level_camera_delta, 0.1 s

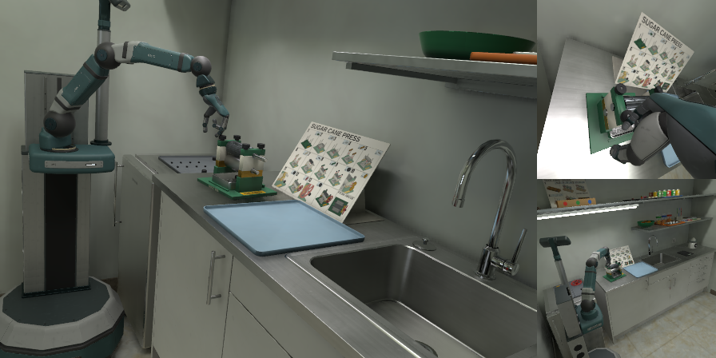R -177 266 1630, -24 97 5, 95 24 -18, 19, tips 15 20 124, 16 66 124, 7 43 74. Base. Camera 1371, 3 25 97, 99 -12 0

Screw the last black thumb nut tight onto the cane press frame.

R503502509500499500504t500499500i500507501m500500500 B500500500
